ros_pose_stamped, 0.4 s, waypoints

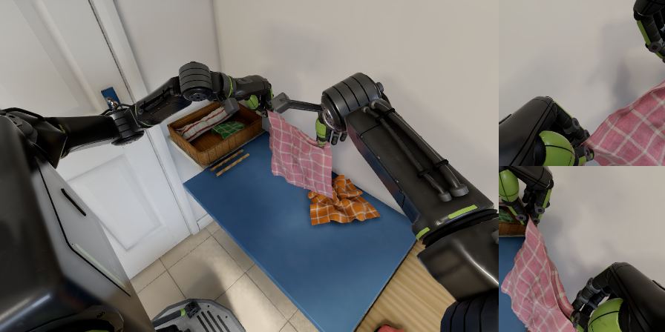R 562 -40 294, 10 7 -99, 82 56 12, 0, tips 17 44 121, 21 57 125, 4 54 125, -12 51 121, -28 53 109. L 566 144 287, 41 -6 -91, -90 16 -42, 0, tips 15 -41 125, 22 -52 126, 4 -48 126, -12 -47 122, -28 -49 109. Base. Camera 162 -265 669, 44 54 -72, 75 -66 -4
right_pose: {position: {x: 0.5624, y: -0.0402, z: 0.2935}, orientation: {x: 0.464, y: 0.884, z: 0.054, w: 0.030}}
right_gripper: {position: 0.0000}
right_thumb: {thumb_x: 0.0170, thumb_y: 0.0439, thumb_z: 0.1214}
right_index: {index_x: 0.0209, index_y: 0.0573, index_z: 0.1250}
right_middle: {middle_x: 0.0044, middle_y: 0.0543, middle_z: 0.1247}
right_ring: {ring_x: -0.0120, ring_y: 0.0512, ring_z: 0.1212}
right_little: {little_x: -0.0279, little_y: 0.0535, little_z: 0.1092}
left_pose: {position: {x: 0.5660, y: 0.1436, z: 0.2874}, orientation: {x: -0.630, y: 0.747, z: -0.160, w: 0.141}}
left_gripper: {position: 0.0000}
left_thumb: {thumb_x: 0.0151, thumb_y: -0.0411, thumb_z: 0.1251}
left_index: {index_x: 0.0225, index_y: -0.0516, index_z: 0.1261}
left_middle: {middle_x: 0.0040, middle_y: -0.0483, middle_z: 0.1263}
left_ring: {ring_x: -0.0123, ring_y: -0.0465, ring_z: 0.1215}
left_little: {little_x: -0.0276, little_y: -0.0492, little_z: 0.1087}
base: {forward: 0.0000, left: 0.0000, turn_left: 0.000}

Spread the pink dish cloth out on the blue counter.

right_pose: {position: {x: 0.6022, y: 0.0046, z: 0.2935}, orientation: {x: 0.464, y: 0.884, z: 0.055, w: 0.032}}
right_thumb: {thumb_x: 0.0175, thumb_y: 0.0559, thumb_z: 0.1163}
right_index: {index_x: 0.0202, index_y: 0.0463, index_z: 0.1209}
right_middle: {middle_x: 0.0043, middle_y: 0.0511, middle_z: 0.1229}
right_little: {little_x: -0.0277, little_y: 0.0542, little_z: 0.1092}
left_pose: {position: {x: 0.5917, y: 0.1877, z: 0.2874}, orientation: {x: -0.619, y: 0.755, z: -0.164, w: 0.140}}
left_thumb: {thumb_x: 0.0177, thumb_y: -0.0654, thumb_z: 0.1148}
left_index: {index_x: 0.0196, index_y: -0.0369, index_z: 0.1200}
left_middle: {middle_x: 0.0048, middle_y: -0.0403, middle_z: 0.1219}
left_little: {little_x: -0.0277, little_y: -0.0491, little_z: 0.1087}
base: {forward: 0.0000, left: 0.0004, turn_left: 0.000}
